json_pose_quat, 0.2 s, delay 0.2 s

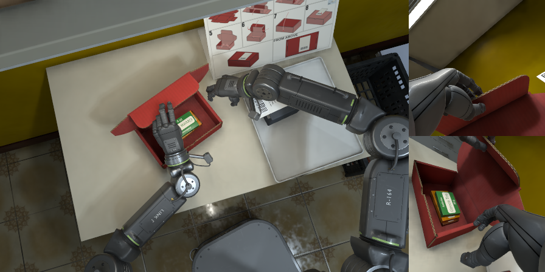R 621 -159 119, -1 7 -100, 72 70 3, 51, tips 13 8 105, 20 72 106, 5 71 105, -9 33 55, -18 33 50. L 641 -1 224, 94 -23 -25, -27 -4 -96, 4, tips 12 -31 104, 20 -48 105, 3 -48 105, -8 -36 47, -18 -35 43. Base. Camera 376 30 1052, 18 -10 -98, -46 -89 0
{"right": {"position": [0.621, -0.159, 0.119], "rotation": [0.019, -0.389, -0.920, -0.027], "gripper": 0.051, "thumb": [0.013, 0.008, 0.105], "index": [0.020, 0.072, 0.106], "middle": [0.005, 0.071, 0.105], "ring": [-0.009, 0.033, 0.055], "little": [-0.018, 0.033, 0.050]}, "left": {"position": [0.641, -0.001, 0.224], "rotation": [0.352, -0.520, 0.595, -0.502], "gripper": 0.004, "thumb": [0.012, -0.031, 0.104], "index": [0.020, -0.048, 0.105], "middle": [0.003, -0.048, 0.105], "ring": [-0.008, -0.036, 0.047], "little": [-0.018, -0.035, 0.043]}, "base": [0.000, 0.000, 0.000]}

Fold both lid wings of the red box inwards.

{"right": {"position": [0.632, -0.185, 0.137], "rotation": [0.080, -0.468, -0.874, -0.103], "gripper": 0.034, "thumb": [0.013, 0.014, 0.105], "index": [0.020, 0.063, 0.106], "middle": [0.005, 0.062, 0.105], "little": [-0.018, 0.033, 0.051]}, "left": {"position": [0.619, 0.008, 0.237], "rotation": [0.331, -0.541, 0.598, -0.491], "gripper": 0.031, "thumb": [0.013, -0.018, 0.104], "index": [0.020, -0.061, 0.105], "middle": [0.004, -0.061, 0.105], "ring": [-0.008, -0.034, 0.053], "little": [-0.018, -0.033, 0.047]}}
